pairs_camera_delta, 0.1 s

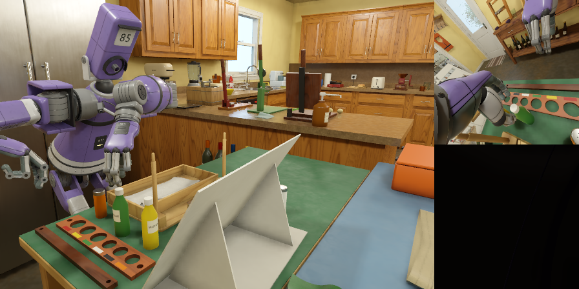R -435 91 611, -1 97 26, 77 -16 61, 76, tips 15 1 124, 23 92 125, 6 92 125, -10 40 66. L -245 81 714, -1 97 26, -3 -26 97, 42, tips 15 -19 125, 24 -75 125, 6 -75 125, -10 -40 66. Base. Camera 424, 1 -97 -26

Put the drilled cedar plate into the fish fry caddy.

R: thumb thumb_x=+0 thumb_y=+0 thumb_z=+0 index index_x=+0 index_y=+0 index_z=+0 middle middle_x=+0 middle_y=+0 middle_z=+0 ring ring_x=+0 ring_y=+0 ring_z=-1 | L: position x=+0 y=+13 z=+3 grip=+1 thumb thumb_x=+0 thumb_y=+0 thumb_z=+0 index index_x=+0 index_y=+0 index_z=+0 ring ring_x=+0 ring_y=+0 ring_z=-1
